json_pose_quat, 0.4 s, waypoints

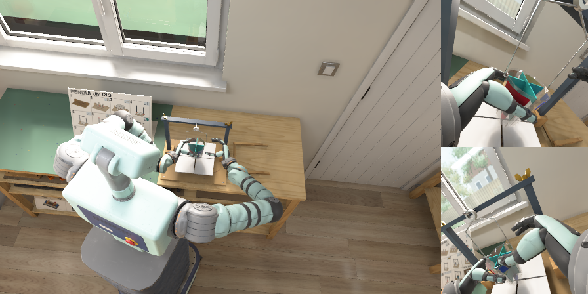R 479 -78 235, -1 97 -25, 99 3 10, 60, tips 13 3 105, 20 76 105, 5 75 105. L 484 6 150, 51 -81 -29, -85 -53 0, 81, tips 17 7 104, 18 -91 103, 5 -90 105. Base. Camera -264 -364 1486, 51 16 -84, 41 -91 7
{"right": {"position": [0.479, -0.078, 0.235], "rotation": [0.412, -0.528, -0.589, -0.451], "gripper": 0.060, "thumb": [0.013, 0.003, 0.105], "index": [0.020, 0.076, 0.105], "middle": [0.005, 0.075, 0.105]}, "left": {"position": [0.484, 0.006, 0.150], "rotation": [0.289, 0.701, -0.390, 0.522], "gripper": 0.081, "thumb": [0.017, 0.007, 0.104], "index": [0.018, -0.091, 0.103], "middle": [0.005, -0.090, 0.105]}, "base": [0.000, 0.000, 0.000]}

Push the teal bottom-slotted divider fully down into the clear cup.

{"right": {"position": [0.480, -0.078, 0.235], "middle": [0.006, 0.075, 0.105]}, "left": {"position": [0.481, 0.012, 0.152], "gripper": 0.070, "thumb": [0.017, 0.005, 0.105]}}
